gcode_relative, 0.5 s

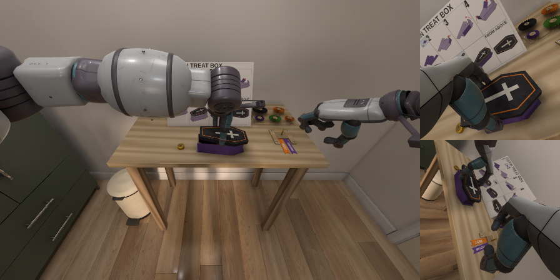R 632 -342 141, 30 -7 -95, 68 72 16, 23, tips 24 28 134, 25 88 135, 8 54 93. L 731 -44 81, 2 3 -100, -100 -6 -3, 87, tips 21 -6 154, 30 -115 155, 6 -113 155. Base. Head 0 40. Camera 256 0 443, 77 0 -64, 0 -100 0

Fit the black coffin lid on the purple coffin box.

T1 G91 G1 X0.0 Y0.0 Z0.0 A0.0 B0.0 C0.0 S22.8
T2 G91 G1 X-0.1 Y12.3 Z-0.3 A0.0 B0.0 C0.0 S72.5
